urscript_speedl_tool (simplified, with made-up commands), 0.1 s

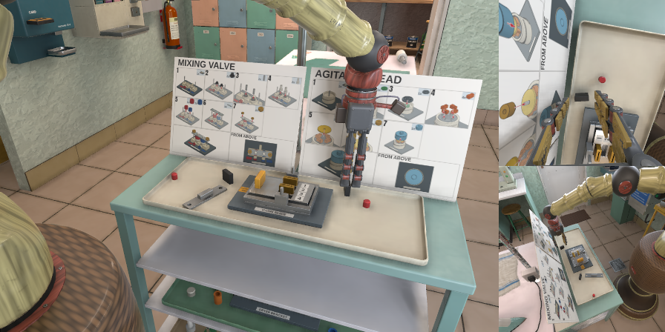R 231 431 754, 0 100 0, -15 0 -99, 55. Camera 494, 0 48 88, 100 1 0

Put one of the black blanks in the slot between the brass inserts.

speedl(in_tool([-0.003, -0.006, 0.049, 0.00, 0.00, 0.00]), a=5)
rq_move(149)
